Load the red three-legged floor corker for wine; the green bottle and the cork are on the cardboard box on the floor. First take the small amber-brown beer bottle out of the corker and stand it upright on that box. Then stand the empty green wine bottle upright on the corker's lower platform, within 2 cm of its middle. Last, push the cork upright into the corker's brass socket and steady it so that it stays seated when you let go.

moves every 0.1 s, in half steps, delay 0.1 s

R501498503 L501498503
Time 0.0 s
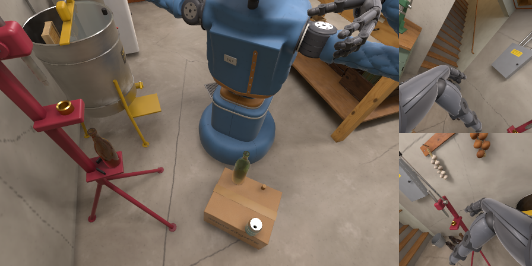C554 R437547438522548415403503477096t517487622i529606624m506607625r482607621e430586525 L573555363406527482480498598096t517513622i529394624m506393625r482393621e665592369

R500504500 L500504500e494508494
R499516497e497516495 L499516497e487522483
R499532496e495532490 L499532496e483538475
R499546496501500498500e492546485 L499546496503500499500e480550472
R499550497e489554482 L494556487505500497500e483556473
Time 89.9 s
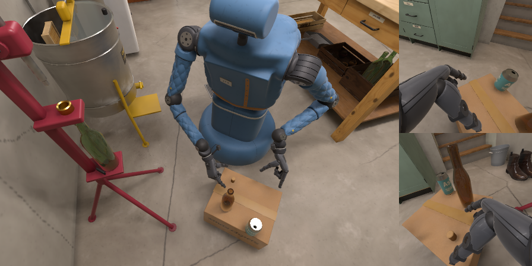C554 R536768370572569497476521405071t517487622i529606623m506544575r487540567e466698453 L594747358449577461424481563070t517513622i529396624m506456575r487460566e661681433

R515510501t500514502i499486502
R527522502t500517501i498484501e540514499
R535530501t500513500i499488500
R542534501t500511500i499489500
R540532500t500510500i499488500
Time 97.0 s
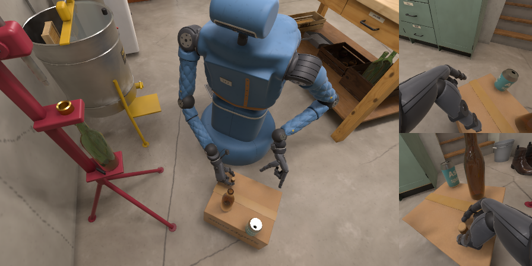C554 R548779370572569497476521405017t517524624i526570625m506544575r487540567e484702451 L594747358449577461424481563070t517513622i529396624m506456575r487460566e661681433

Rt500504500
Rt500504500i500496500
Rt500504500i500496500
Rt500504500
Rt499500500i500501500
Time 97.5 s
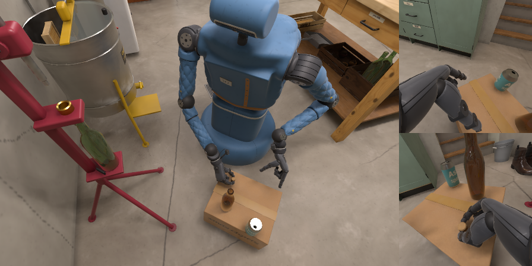C554 R548779370572569497476521405009t517529624i525565625m506544575r487540567e484702451 L594747358449577461424481563070t517513622i529396624m506456575r487460566e661681433

Rt501509497i500492497m500500499r500500499
Rt502518494i499482494m500500497r500500497
Rt503525491i498476491
Rt503523491m500500497r500500497
Rt505524491m500500497r500500497
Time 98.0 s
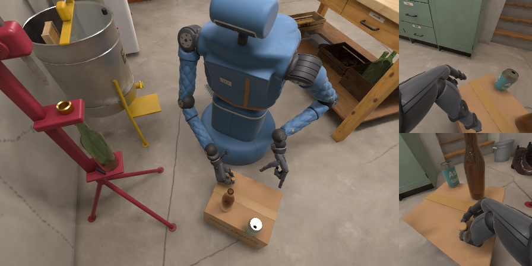C554 R548779370572569497476521405005t515532623i525563624m506544572r487540564e484702451 L594747358449577461424481563070t517513622i529396624m506456575r487460566e661681433

R499492502m500500497r500500497
R499478502i498477490m500500497r500500497
R498458499
R492436499500502500500m500500497r500501497
R475422498500504500500
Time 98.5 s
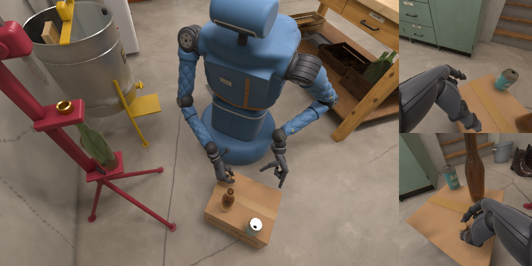C554 R548773370572569497476521405005t514533623i525563624m506544568r487540560e482702454 L594747358449577461424481563070t517513622i529396624m506456575r487460566e661681433

R461414498498506499500t507523491m500500497r500501498
R446412497499510497500
R436412496499512497500
R429412493498512499500m500501498r500501499
R429414493498510499500
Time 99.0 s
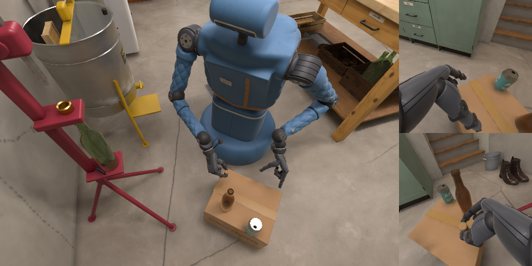C554 R534750369572569490468520408005t515533623i525564624m506544564r487542557e470701463 L594747358449577461424481563070t517513622i529396624m506456575r487460566e661681433

R429414493499510497500
R429414493499512497500
R429414493498512499500
R429414493498512499500
R429414493497512497500t508523492i498476490
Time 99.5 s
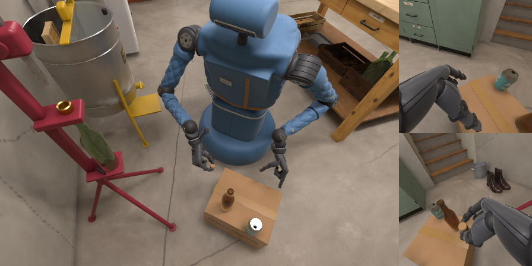C554 R516730367571568482459519411005t515533623i525564624m506545563r486543556e455696467 L594747358449577461424481563070t517513622i529396624m506456575r487460566e661681433

R430414496497514497500
R430414496498514499500
R432412496498516499500
R432412496499518497500
R431412498497518497500
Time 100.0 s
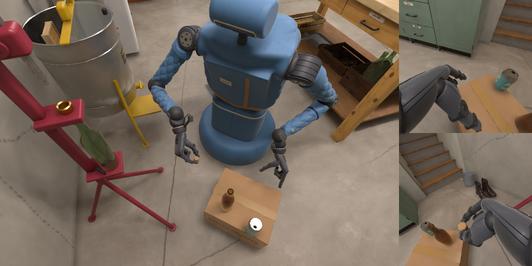C554 R495704365568567470446518418006t517532623i525563624m506545563r486543556e443688469 L594747358449577461424481563070t517513622i529396624m506456575r487460566e661681433

R430412500496520499500
R432410501496522499500
R436410502497524497500
R436410504497524497500e478476489
R436410504496526499500
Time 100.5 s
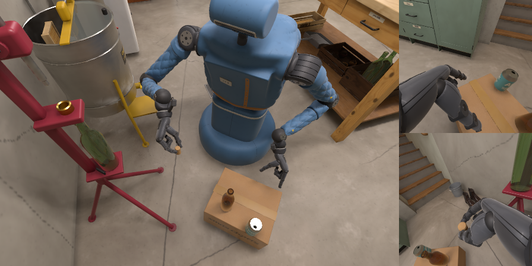C554 R476681364562564454431518430006t517532623i525563624m506545563r486543556e434680469 L594747358449577461424481563070t517513622i529396624m506456575r487460566e661681433

R437410505496528499500
R439408507497532497500
R440408510497534497500
R440408510495534496500
R442408508494536498500
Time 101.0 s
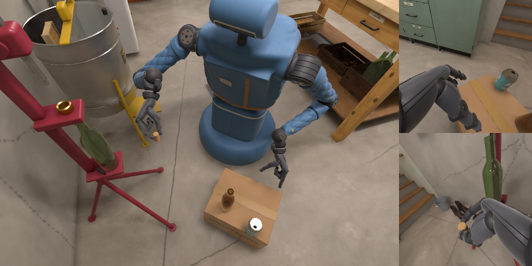C554 R460659365549561438415518450006t517532623i525563624m506545563r486543556e428671464 L594747358449577461424481563070t517513622i529396624m506456575r487460566e661681433

R446410510496538499500
R450412511497538497500e476438465
R452416512495536496500e466416482
R454418512494536498500e465406493
R454418512495538496500e472404491
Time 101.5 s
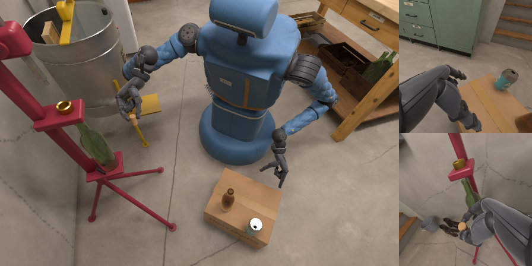C554 R443633367524557421403519484006t517532623i525563624m506545563r486543556e422655455 L594747358449577461424481563070t517513622i529396624m506456575r487460566e661681433

R454418512495538496500e480404491
R454418512495538496500e486406491
R454418512494538498500e492408493
R455418508496536499500e498410493
R452416505495538496500e505412491
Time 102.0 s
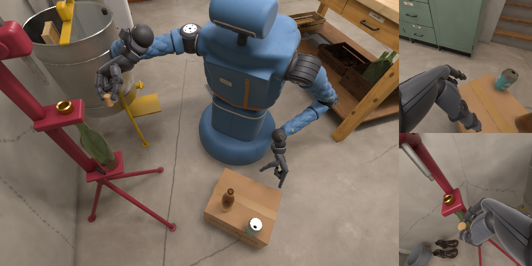C554 R429611370496552415404522518006t517532623i525563624m506545563r486543556e416629453 L594747358449577461424481563070t517513622i529396624m506456575r487460566e661681433

R448424498495534496500e509422490
R446440484496528499500e512436489
R447458468498520499500e512450489
R450476454498510499500e513460487
R454490449e511476487
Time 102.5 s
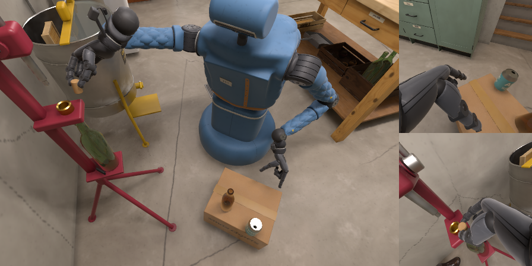C554 R413596365475550417413525542006t517532623i525563624m506545563r486543556e419609451 L594747358449577461424481563070t517513622i529396624m506456575r487460566e661681433

R459496453e511488480
R471502465499500502500
R487512481
R496512492
hold
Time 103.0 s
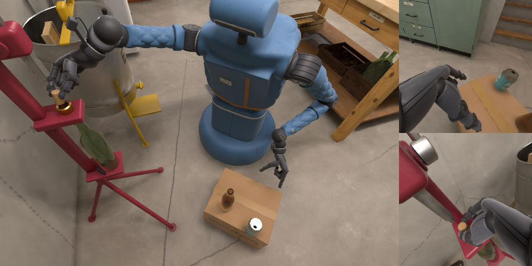C554 R405597355474551418413525542006t517532623i525563624m506545563r486543556e421605448 L594747358449577461424481563070t517513622i529396624m506456575r487460566e661681433

hold
hold
hold
hold
hold
R503498503
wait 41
Rt507524491
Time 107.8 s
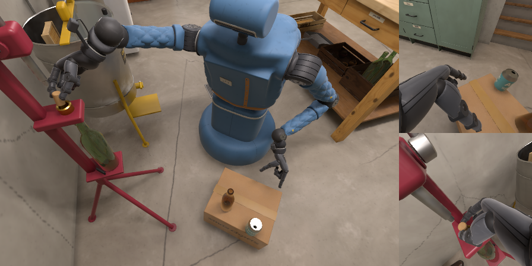C554 R405597355475550417413525542006t517532623i525563624m506545563r486543556e421606448 L594747358449577461424481563070t517513622i529396624m506456575r487460566e661681433

hold
hold
hold
hold
hold
hold
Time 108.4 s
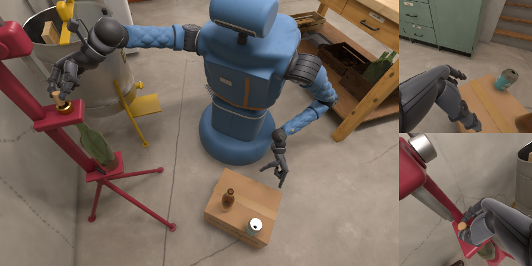C554 R405597355475550417413525542006t518532623i525563624m506545563r486543556e421606448 L594747358449577461424481563070t517513622i529396624m506456575r487460566e661681433

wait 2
R502502501
R502506501
R502508501
R501504503
R503502505
R502500507
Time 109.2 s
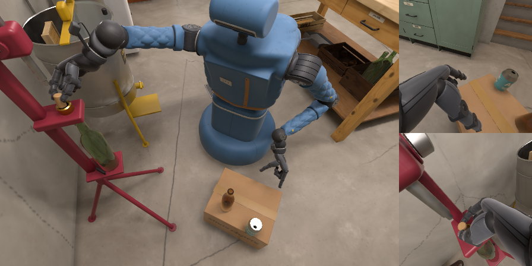C554 R406599355475550417413525542006t518532623i525563624m506545563r486543556e420607448 L594747358449577461424481563070t517513622i529396624m506456575r487460566e661681433

R502500507
R503500505
R502500501505500497500
R501500498512500496500
R499498496519500494500
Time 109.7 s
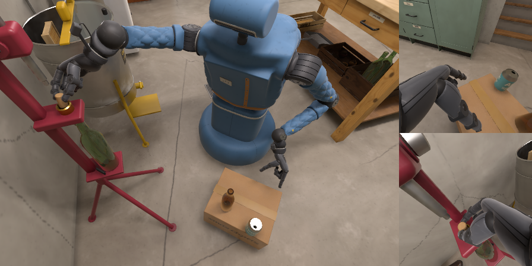C554 R406600356475552418413525542006t518532623i525563624m506545563r486543556e420607449 L594747358449577461424481563070t517513622i529396624m506456575r487460566e661681433

R500498494523500493500t504524491
R501500492523500493500e520474471
R499502496521500494500e518474478
R498502499511500497500
R502502501
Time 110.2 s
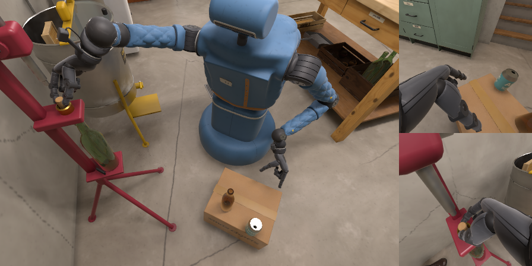C554 R405602354479568430414521547006t517532623i525563624m506545563r486543556e424601443 L594747358449577461424481563070t517513622i529396624m506456575r487460566e661681433

R499504502
R499504502500500500500
R499504502
R499506502
R501508503
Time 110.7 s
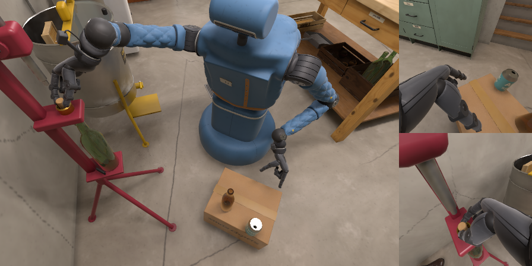C554 R405603354479569431414521547006t517532623i525563624m506545563r486543556e424601442 L594747358449577461424481563070t517513622i529396624m506456575r487460566e661681433

R499498502
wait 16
R502498501
hold
hold
hold
hold
hold
hold
hold
hold
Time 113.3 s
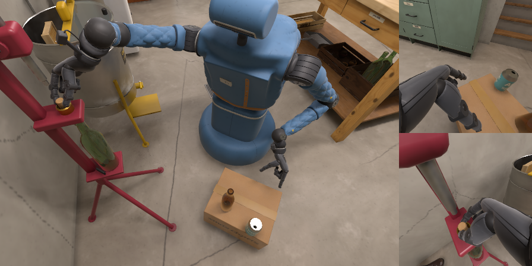C554 R405603354479569431414521547006t517532623i525563624m506545563r486543556e424601442 L594747358449577461424481563070t517513622i529396624m506456575r487460566e661681433

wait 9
Rt504515496i499485495
Rt501502499i500497499
Rt500499500i500501500
Rt500499500i500501500
Rt500499500i500502500
Rt500498500i500502500
Rt500490500i501508500m500499503r500499503
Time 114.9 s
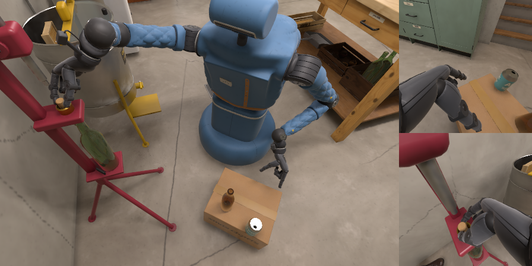C554 R405603354479569431414521547010t517529624i525566625m506545563r486543556e424601442 L594747358449577461424481563070t517513622i529396624m506456575r487460566e661681433

Rt500488500i501510500m500498507r500498506
Rt500491500i501507500m500499508r500498507
Ri500502500m500500507r500499506
Rm500500505r500500504
Rm500500503
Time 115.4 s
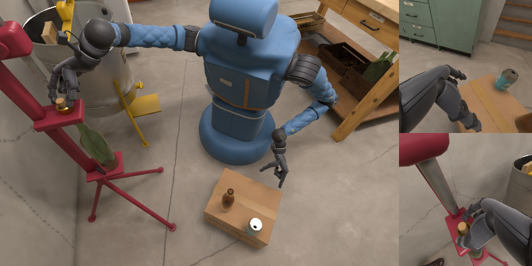C554 R405603354479569431414521547025t517518624i526575625m506544571r487540564e424601442 L594747358449577461424481563070t517513622i529396624m506456575r487460566e661681433

R504496506t500496500i500504500
R510490516t500493500i500507500r500500501e499490508
R517484525m500500501e498480518
R524478535e498472527
R530480544t500497500i500502500e499472534
